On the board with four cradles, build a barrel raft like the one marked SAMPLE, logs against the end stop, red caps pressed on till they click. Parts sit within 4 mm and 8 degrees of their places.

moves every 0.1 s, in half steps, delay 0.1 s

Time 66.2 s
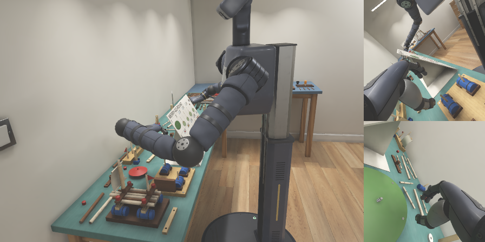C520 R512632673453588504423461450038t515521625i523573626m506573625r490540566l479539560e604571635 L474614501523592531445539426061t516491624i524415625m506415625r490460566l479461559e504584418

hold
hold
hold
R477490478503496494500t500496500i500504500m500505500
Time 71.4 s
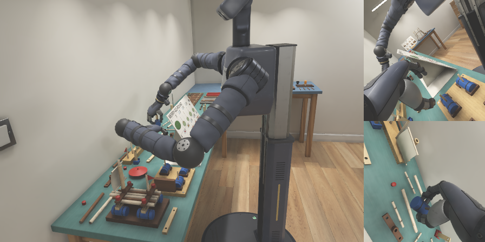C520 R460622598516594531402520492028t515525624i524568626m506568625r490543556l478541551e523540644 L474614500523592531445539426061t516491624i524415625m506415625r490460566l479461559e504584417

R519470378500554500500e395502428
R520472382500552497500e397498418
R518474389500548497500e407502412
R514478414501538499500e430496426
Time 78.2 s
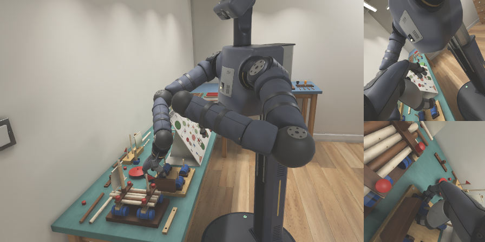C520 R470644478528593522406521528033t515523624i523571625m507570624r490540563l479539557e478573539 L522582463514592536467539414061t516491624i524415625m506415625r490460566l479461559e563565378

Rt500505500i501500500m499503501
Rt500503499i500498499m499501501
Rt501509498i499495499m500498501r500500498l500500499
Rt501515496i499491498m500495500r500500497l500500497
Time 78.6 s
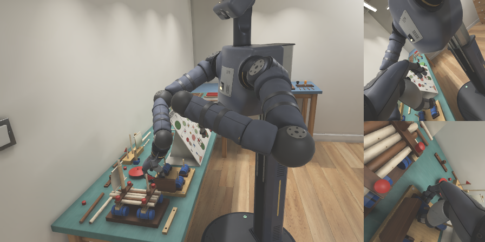C520 R470644478528594522406521528030t515525624i524570625m506569624r490540566l479539560e478573539 L522582463514592536467539414061t516491624i524415625m506415625r490460566l479461559e563565378

Rt502517496i499491498m500495499
Ri499490498m500494499r500500497
Rr500500497l501501498
Rl501501498
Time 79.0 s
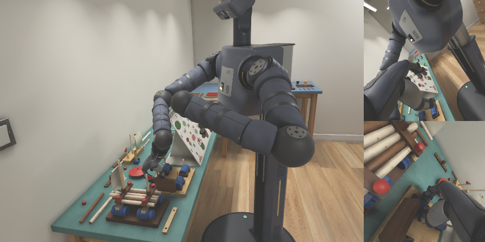C520 R469644478528594522406521528028t515526624i524569625m507568624r490540562l479540556e478573539 L522582463514592536467539414061t516491624i524415625m506415625r490460566l479461559e563565378

Rr500500497l501501498
Rl500500498
R501502501499500499500r500501497l500500498
R501500501493500501500
R501496501487500504500r500501498l500501498
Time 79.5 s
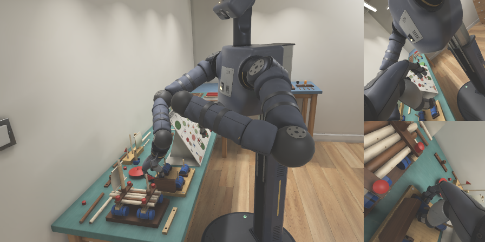C520 R469644478527594520406521528027t515526624i524568626m507568624r490541558l479540553e477573540 L522582463514592536467539414061t516491624i524415625m506415625r490460566l479461559e563565378

R500494497486500502500
R499498493486500502500
R499502493484500503500r499501499l500501499
R500506494483500505500
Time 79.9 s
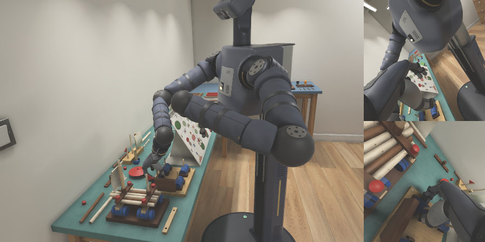C520 R469644478525596510406522526027t514526624i523568625m507568624r490541557l478541552e476574545 L522582463514592536466539414061t516491624i524415625m506415625r490460566l479461559e563565378

R501512499
R503516500496498501500t503513497i500494498m500496499r500501499
R503516497t500505499i500498499m500499500r501500500
R503516497t499500500i500502500m500502501 L499500499
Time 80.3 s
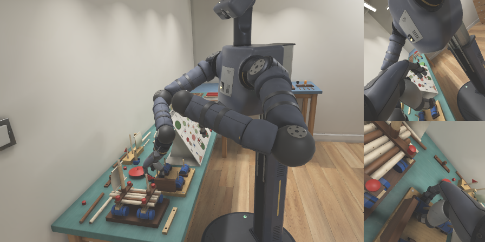C520 R469644478523597506405521524028t514524625i523567625m506566623r490542556l478542551e476574548 L522582463514592536466539414061t516491624i524415625m506415625r490460566l479461559e563565378

R504514499t499499500i500503501m500504502r500499501
Rt500498500i500505501m500506502
hold
Ri501504500m501507503
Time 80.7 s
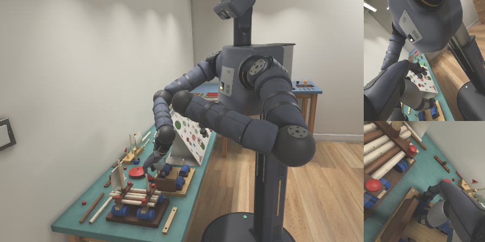C520 R469645478522597505405521524033t514521625i522572626m506567622r490541557l478542551e476575548 L522582463514592536467539414061t516491624i524415625m506415625r490460566l479461559e564564378

Rm501508504
Ri500501500m501509505
Rt500500499m502510505
Rm502512505
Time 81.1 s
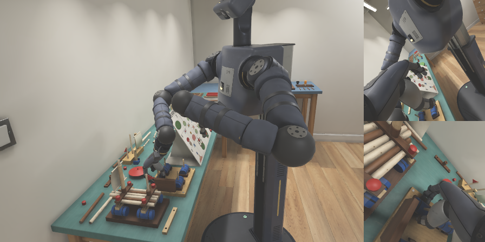C520 R469645478522597506405521524034t514521625i523573626m506567621r490541557l478542551e476575548 L522582463514592536467539414061t516491624i524415625m506415625r490460566l479461559e564565378

Ri500499500m502513506
Rm502514506
R501508499m502515506 L499502496
R496488498m502516506 L503500476
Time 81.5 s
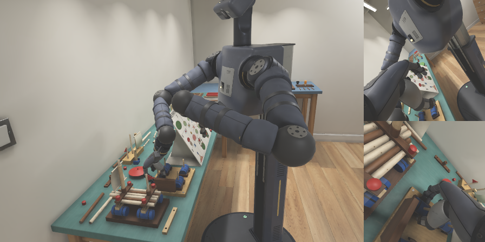C520 R469644478523597506405521524035t514521624i523573626m506568622r490541557l478542551e476574548 L522582463514592536466539414061t516491624i524415625m506415625r490460566l479461559e564564378

R490460498t501503501i501495500m501511505r500499509l501497508 L508500452
R494432505499490499500t501504501i501499500m499500500e478460517 L515500433
R508414515500480500500m498495498e473450527 L519500426
R517408525499476501500t501504499i500497499m499493497r500500502e474448534 L517500439
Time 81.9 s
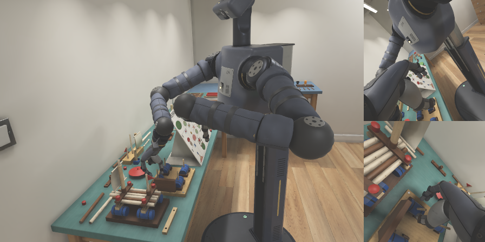C520 R469631479522597507404521517035t515524625i523571626m507576626r490540565l479539559e472567551 L525582449514592537467539414061t516491624i524415625m506415625r490460566l479461559e575555375

R524410527499472501500t500501500i500497500m500495499r500500501l500500501e478452539 L511500458
R524412530500470500500m500495500e483454535 L505500479
R523414528500470500500m500496500e484454536 L500500494
R524414527500470503500t500502500i500499500m500499500e486446532
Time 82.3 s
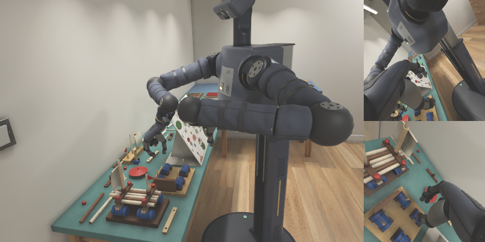C520 R474611486519598510402520495029t515525625i523568626m506571625r490540566l479539560e468557560 L527582443514592537467539414061t516491624i524415625m506415625r490460566l479461559e579551374

R525412528500470503500t501500500i500500499m500498500e486424532
R525412528500470500500e490422531
R525414528500470500500t500499500i500501500e494438538
R525414528500470500500e497448535 L500500500
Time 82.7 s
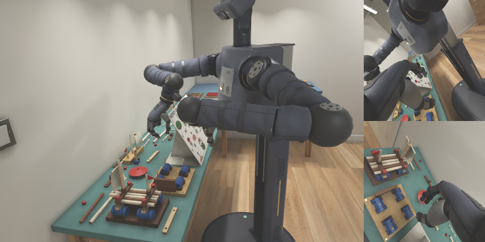C520 R480592492514598514406517472028t515525625i523568625m506569625r490540566l479539560e465541567 L527582443514592536467539414061t516491624i524415625m506415625r490460566l479461559e579551374

R524412527500470500500e502430538
R524414530497470500500e509424543
R527414533497468500500e513436547
R528416537499466501500
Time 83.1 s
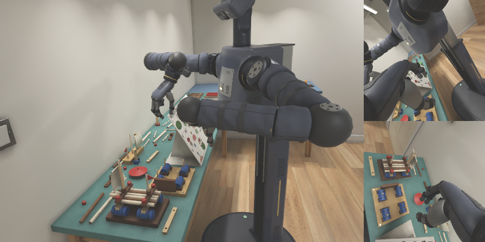C520 R485572499510598515415516450029t515525624i523569625m506569625r490540566l479539560e467527577 L527582443514592536467539414061t516491624i524415625m506415625r490460566l479461559e579551374

R528420542497464500500
R526434555497460500500
R522450566496456501500
R505472571494454500500
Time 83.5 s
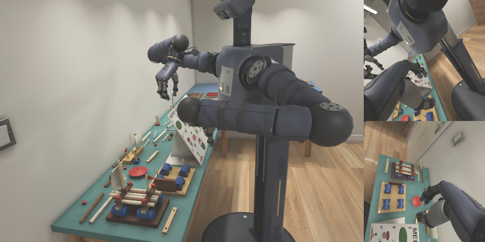C520 R491557510503599514434513426029t515525624i523569625m506569625r490540566l479539560e472523594 L527582443514592536467539414061t516491624i524415625m506415625r490460566l479461559e579551374

R483492574493452498500e551558619
R461502570493452498500e560566611
R447502567494452500500e563556594
R437500562494452500500
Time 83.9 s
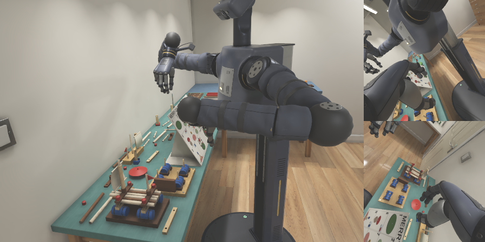C520 R483556526499600509465508407029t515525624i523569625m506569625r490540566l479539560e484535618 L527582443514592536467539414061t516491624i524415625m506415625r490460566l479461559e579551374

R435502559493452498500
R433506558494452497500
R433512555496450498500
R437524549496450498500
